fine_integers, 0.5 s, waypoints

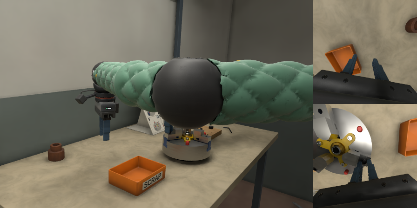R 765 170 125, 0 0 -100, -7 100 0, 16. L 850 450 151, 0 0 -100, 87 -50 0, 46. Base. Camera 208 1048 451, 57 -80 -21, -81 -59 5
76503,16957,12494,1143,-31362,60,1581,85028,45035,15106,-27191,-15716,-97,4581,0,0,0

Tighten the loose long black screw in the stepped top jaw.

76273,17478,12566,17377,-26101,27,1581,85019,45039,15120,-27194,-15719,-103,4581,3,3,-2
